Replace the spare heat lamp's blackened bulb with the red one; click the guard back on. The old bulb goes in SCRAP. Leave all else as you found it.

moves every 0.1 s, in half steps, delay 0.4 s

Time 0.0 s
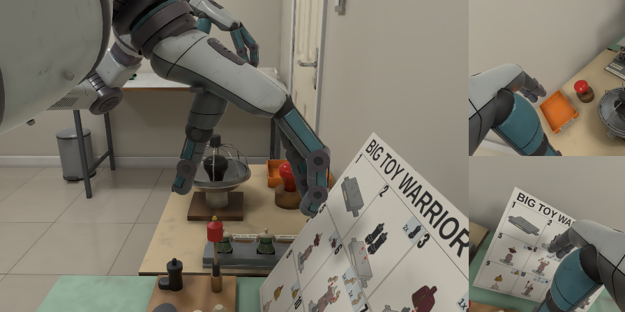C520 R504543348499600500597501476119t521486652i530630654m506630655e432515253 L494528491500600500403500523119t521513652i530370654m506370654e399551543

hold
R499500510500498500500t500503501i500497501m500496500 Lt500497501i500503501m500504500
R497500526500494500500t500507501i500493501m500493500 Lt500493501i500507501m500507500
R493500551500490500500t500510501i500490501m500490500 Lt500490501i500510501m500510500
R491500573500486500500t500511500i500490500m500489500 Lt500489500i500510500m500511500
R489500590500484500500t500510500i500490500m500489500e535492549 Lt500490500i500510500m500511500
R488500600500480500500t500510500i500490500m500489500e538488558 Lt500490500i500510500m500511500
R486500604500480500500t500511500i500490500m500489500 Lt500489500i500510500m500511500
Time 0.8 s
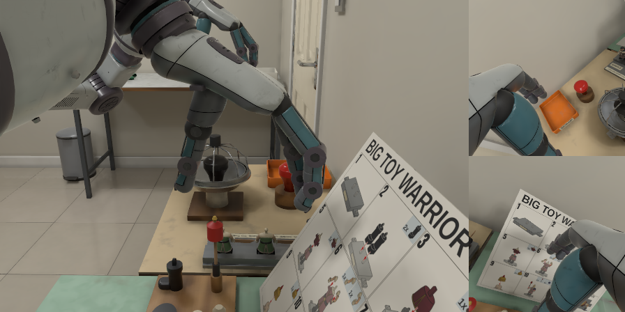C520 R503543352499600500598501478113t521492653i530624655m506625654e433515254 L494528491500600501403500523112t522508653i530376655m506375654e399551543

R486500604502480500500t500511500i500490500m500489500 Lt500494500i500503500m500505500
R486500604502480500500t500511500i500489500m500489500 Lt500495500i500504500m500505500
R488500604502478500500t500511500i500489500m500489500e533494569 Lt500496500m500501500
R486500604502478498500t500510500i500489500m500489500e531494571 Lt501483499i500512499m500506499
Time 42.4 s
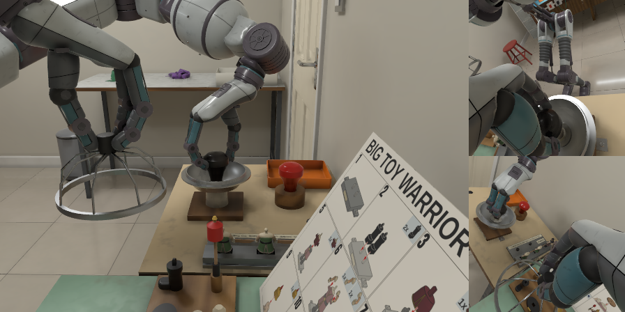C520 R459535373500600500590500544014t521540653i530575655m506573655e420491247 L491570451500600501582499557048t521477653i530410655m506409654e430485523

L500490502498432498500e433616551
L500490502498434498500e440636540
L502490500500436498500t503483497i499514497m500509498e455658529
L502488498500432498500e463666514
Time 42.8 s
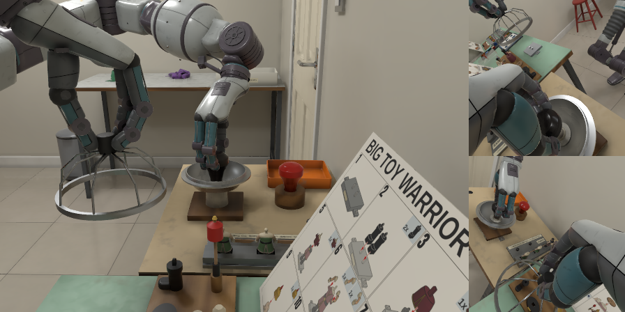C520 R459535373500600500590500544014t521540653i530575655m506573655e420491246 L490570451499600501529499596048t521477653i530409655m506408655e414496537

L502488500500430498500e466634505
L502490502500430498500
L502490500502424498500
L502490502502418498500
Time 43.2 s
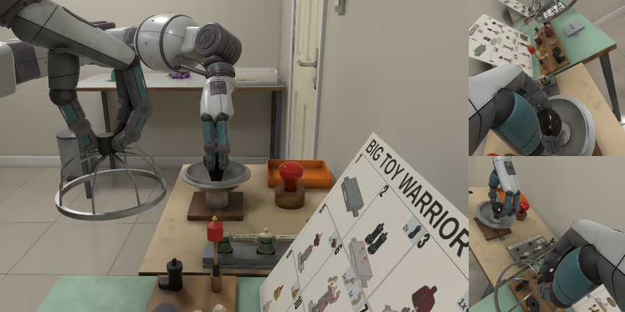C520 R459535373500600500590500544014t521540653i530575655m506573655e420491246 L490570450499600501482499598047t521476653i530408655m505407655e402521545

L502490502500416498500t499483497
L502490500500416498500
L502490500502418500500
L502490500504422500500
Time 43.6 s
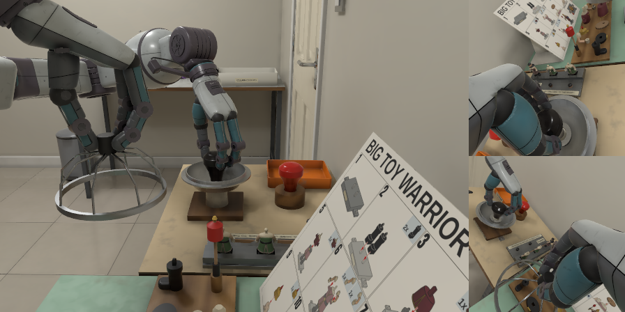C520 R459535373500600500590500544014t521540653i530575655m506573655e420491247 L491570450499600500435499576047t523476653i530408655m505409655e396543545

L502490500504426500500
L502492500502428500500
L502492500502430500500t498482496m501506498
L500492500502428500500
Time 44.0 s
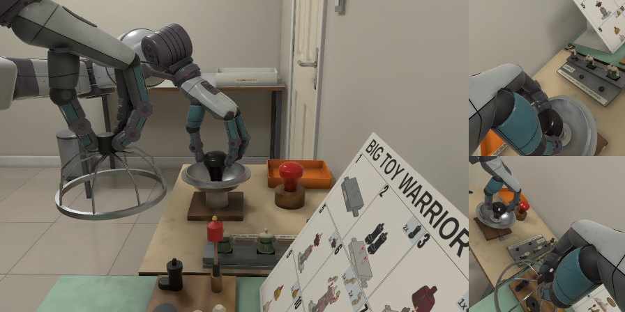C520 R459535373500600500590500544014t521540653i530575655m506573655e420491247 L492569450499600499403499525047t523477654i530409655m505409655e397540546

L500492500502428502500
L502492502500420502500e577372424
L500494502500408502500e587388409
L500494502502398504500
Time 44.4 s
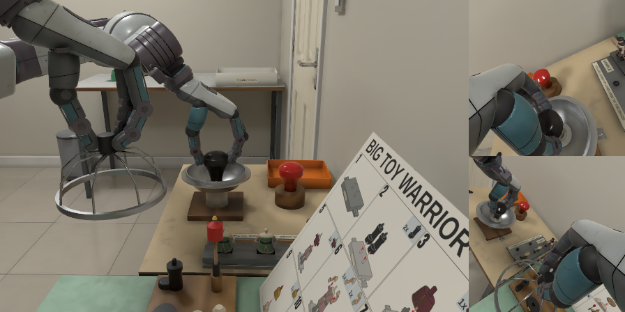C520 R459535373500600500590500544014t521540653i530575655m506573655e420491247 L492569450500600499404500473047t523478654i530410655m505410655e406510543

L500494502502392504500
L500494502502398504500
L498494502502420504500e546460435
Rt503513496i499489496 L498498502500448504500
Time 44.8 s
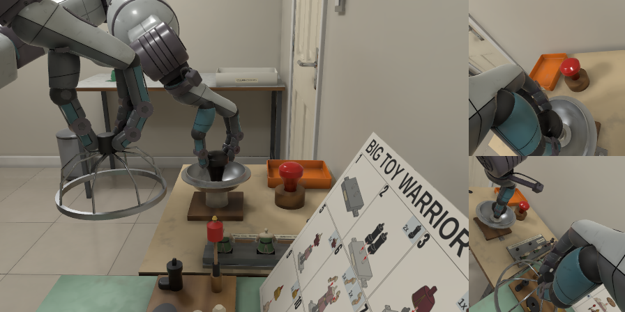C520 R459535373500600500590500544014t521540653i530575655m506573655e420491247 L493569451501600499435499424047t521478653i530411655m506410654e422483528

L498500502500476502500
hold
Lt502481497i499511498
hold
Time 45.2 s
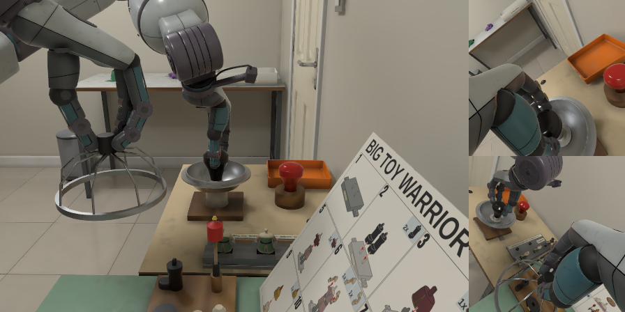C520 R459535373500600500590500544014t521540653i530575655m506573655e420491247 L493567451501600500498500400047t520478653i530411655m506410654e436471511

L500494500
L500484500e493482493
L500472500e485464487
L498462498500502498500e479460490
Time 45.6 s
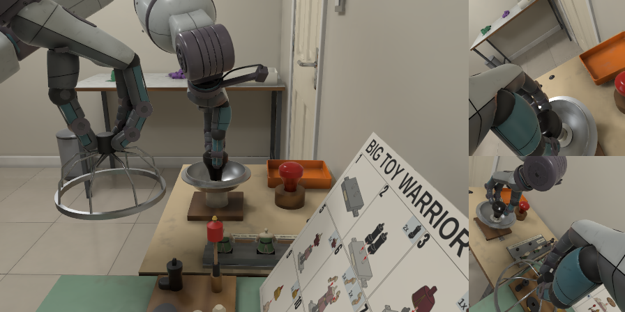C520 R459535373500600500590500544014t522540653i530575655m506573655e420491247 L492567451500600500509500400047t520478653i530410655m506410654e437470509

L500450500499504494500e470470505
L507430505499508488500
L524430520498512484500t503481497
L554452539498514480500
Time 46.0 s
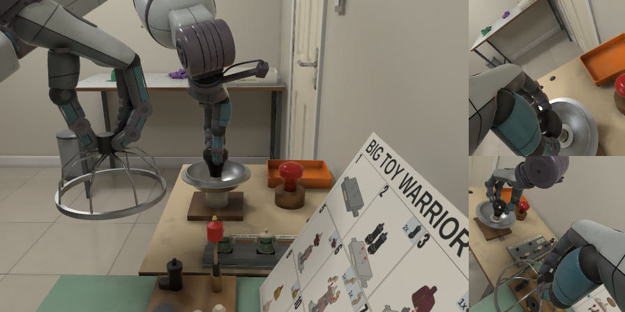C520 R459535373500600500590500544014t522540653i530575655m506572655e420491247 L493565451500600500509500400047t520478653i530410655m506410654e436466507

Rt501513496 L578482554498514480500
L590500559498516480500
L595508561498514480500
L593508561498514478500e488548539
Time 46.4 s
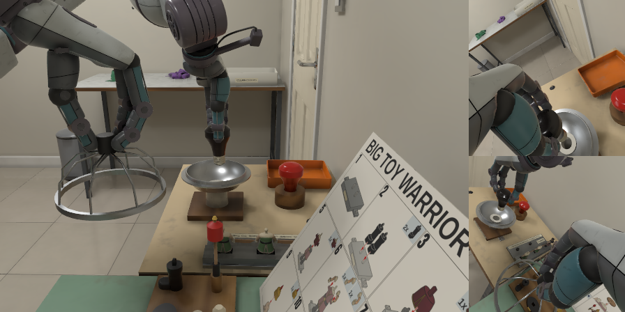C520 R459535373500600500590500544014t522540653i530575655m506572655e420491247 L495552453508600499503499400047t520478653i530410655m506410654e428461510

L591506561498514478500e490562543
L591508563498514478500
L591516563498514478500
L588528559498516476500
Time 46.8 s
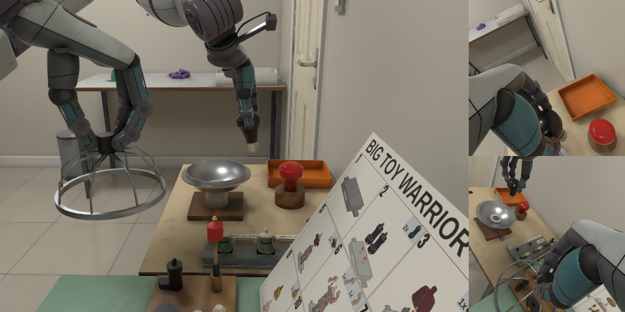C520 R459535373500600500590500544014t522539653i530575655m506573655e420491247 L513550464520598496492497400047t521478653i530410655m506410654e424468518

L576546553498516476500
L557566543498514476500
L535572529498512480500
L520564518498508484500
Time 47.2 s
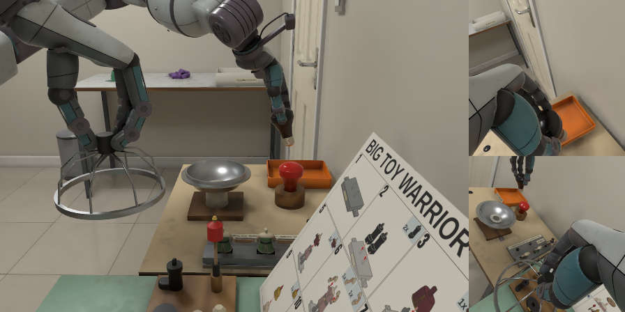C520 R459535373500600500590500544014t522539653i530575655m506572655e420491247 L532551477532594491481497402047t521478653i530410655m506410654e423478525

L513540509
L504520504499502494500
hold
hold
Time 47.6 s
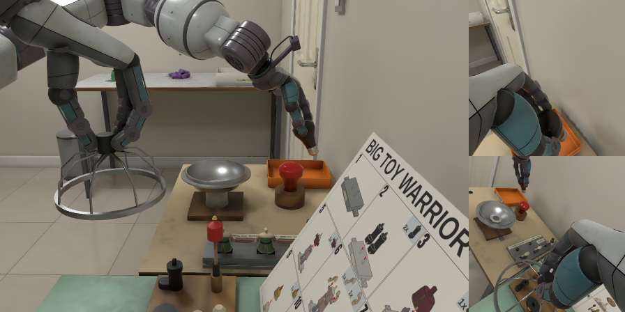C520 R459535373500600500590500544014t522539653i530575655m506572655e420491247 L545563485543589486471499404047t521478653i530410655m506410654e422489530

hold
L503516508498498500500t502483497
L505532514t502485498i499510498m501505499
L505548512500498500500t502486498i499509498
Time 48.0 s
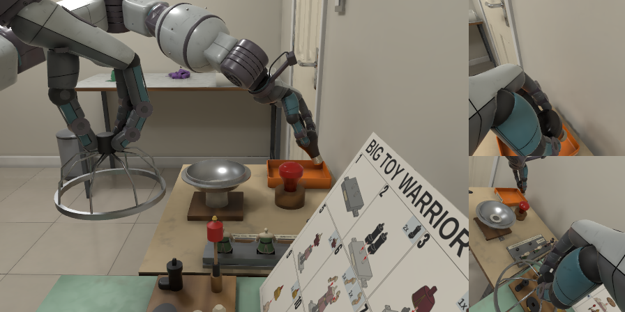C520 R459535373500600500590500544014t522539653i530575655m506572655e420491247 L547568486547587484468500405047t521478653i530410655m506410654e421493531

L501550506t501487498i499508498m500504499
Rt500513497 L494544505t501488498m500504499
L488532505i500507499
L482522506t501489499
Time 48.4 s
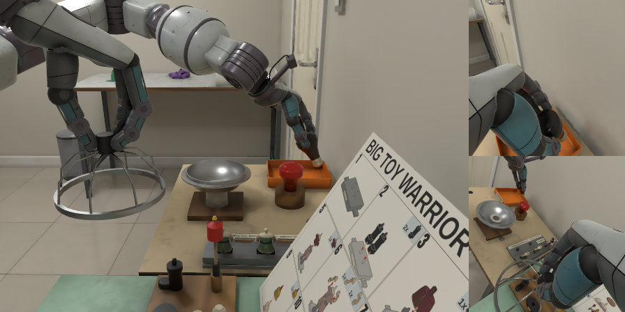C520 R459535373500600500590500544014t522539653i530575655m506572655e420491247 L547571488547587484469499405047t521478653i530410655m506410654e422494531

L479516506
L477514508
L477516508
L479518506
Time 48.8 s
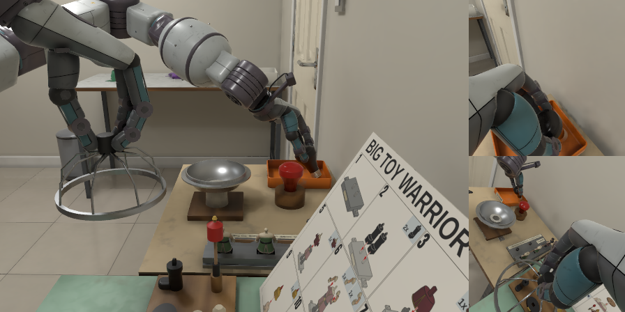C520 R459535373500600500590500544014t521539653i530574655m506573655e420491247 L547580489548587485470500405048t522478653i530410654m505410654e423496531

L481520506
L482522506t500489499i499506499m501504499
L484522506
L484522506
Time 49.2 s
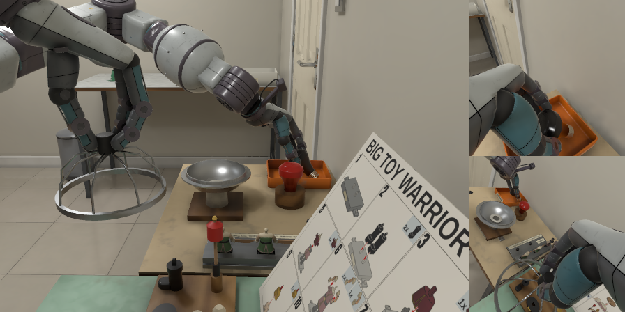C520 R459535373500600500590500544014t521539653i530574655m506573655e420491247 L542583490548586485470500405048t522478653i530410655m506409655e419500535

L486522505
L492514503
hold
hold
